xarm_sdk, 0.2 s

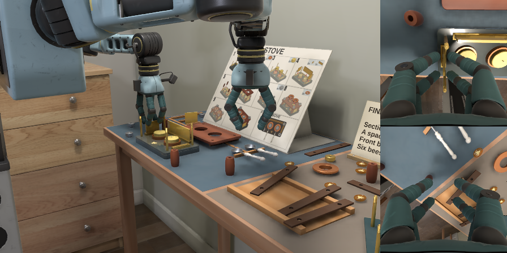R 433 -259 944, 0 0 -100, 73 -68 0, 33, tips 19 -25 131, 19 25 131, -19 24 131, -19 -24 131. L 363 111 884, 0 0 -100, 2 -100 0, 11, tips 19 13 130, 19 -13 131, -19 -13 131, -19 13 131. Base. Camera -125 -928 1179, 49 83 -27, 85 -52 -3
right.set_servo_cartesian([432.7, -259.2, 943.8, -180.0, -0.1, 47.0])
right.set_gripper_position(251)
right.move_thumb(18.8, -24.6, 131.2)
right.move_index(18.6, 24.6, 131.3)
right.move_middle(-18.6, 24.4, 130.9)
right.move_ring(-18.6, -24.3, 131.1)
left.set_servo_cartesian([363.4, 110.8, 883.7, -180.0, -0.2, 1.1])
left.set_gripper_position(80)
left.move_thumb(18.9, 13.5, 130.2)
left.move_index(18.6, -13.2, 130.6)
left.move_middle(-18.6, -13.3, 130.5)
left.move_ring(-18.6, 13.1, 130.5)
base.move(0.0, 0.0, 0.0)

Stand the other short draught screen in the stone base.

right.set_servo_cartesian([432.6, -259.4, 943.8, -180.0, -0.1, 47.0])
right.set_gripper_position(254)
right.move_thumb(18.8, -25.0, 131.2)
right.move_index(18.6, 25.5, 131.3)
right.move_middle(-18.6, 24.6, 131.2)
right.move_ring(-18.6, -24.0, 131.0)
left.set_servo_cartesian([376.7, 117.1, 918.7, -180.0, -0.2, -0.4])
left.set_gripper_position(107)
left.move_thumb(19.0, 14.7, 130.2)
left.move_index(18.6, -15.3, 130.6)
left.move_middle(-18.6, -14.7, 130.5)
left.move_ring(-18.6, 15.2, 130.5)
base.move(0.1, 0.0, 0.0)
